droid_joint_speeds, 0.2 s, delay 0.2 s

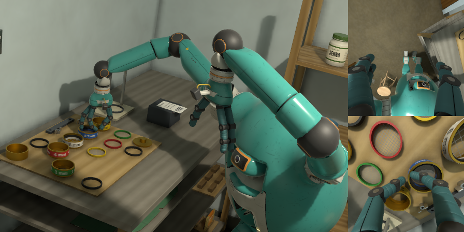R joints 81 119 -92 87 116 -64 -8, 314 -659 852, -4 0 -100, 98 -20 -4, 34, tips 0 -9 145, 12 16 146, -12 67 147. L joints 140 60 -67 90 -57 115 -18, 423 121 1205, 0 0 -100, 0 -100 0, 126, tips 0 75 145, 12 -74 147, -12 -74 147. Torso joints 411. Base. Camera 1266 1095 1774, -55 -74 -39, -83 54 15

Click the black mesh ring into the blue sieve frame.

[-0.03, -0.05, -0.03, -0.03, 0.02, 0.06, -0.02, 0.73, 0.000, 0.000, 0.000, 0.000, 0.003, 0.012, 0.000, 0.000, 0.000, 0.00, -0.01, 0.00, -0.01, 0.00, 0.00, 0.00, 0.00, 0.000, 0.000, 0.000, 0.000, 0.000, 0.000, 0.000, 0.000, 0.000, -0.001, 0.000, 0.000, 0.00]
